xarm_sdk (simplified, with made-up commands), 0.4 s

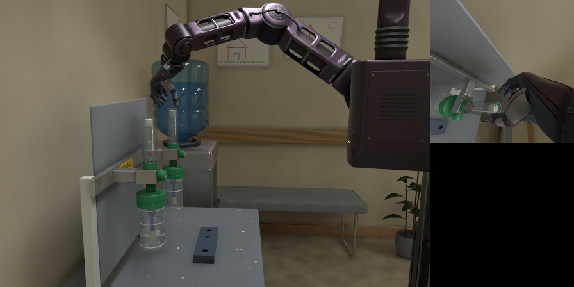R 609 -116 459, -12 -41 -90, 96 -29 0, 42, tips 11 11 104, 19 65 105, 3 67 105, -11 63 103, -23 65 92. Base. Camera 201 869 519, 26 -95 -16, -97 -26 0
arm.set_servo_cartesian([608.5, -116.2, 459.2, 179.8, 25.3, 73.2])
arm.set_gripper_position(448)
arm.move_thumb(11.2, 10.9, 104.1)
arm.move_index(18.5, 65.1, 104.9)
arm.move_middle(3.0, 66.9, 105.2)
arm.move_ring(-10.7, 63.2, 102.7)
arm.move_little(-22.8, 65.3, 91.9)
base.move(0.0, 0.0, 0.0)

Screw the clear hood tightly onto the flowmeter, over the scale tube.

arm.set_servo_cartesian([562.6, -116.5, 485.3, 179.8, 25.4, 88.1])
arm.set_gripper_position(450)
arm.move_thumb(12.4, 11.7, 104.1)
arm.move_index(17.6, 66.4, 104.9)
arm.move_middle(3.7, 66.9, 105.3)
arm.move_ring(-10.7, 67.5, 102.6)
arm.move_little(-22.8, 68.6, 92.0)
base.move(0.1, 0.1, 0.0)
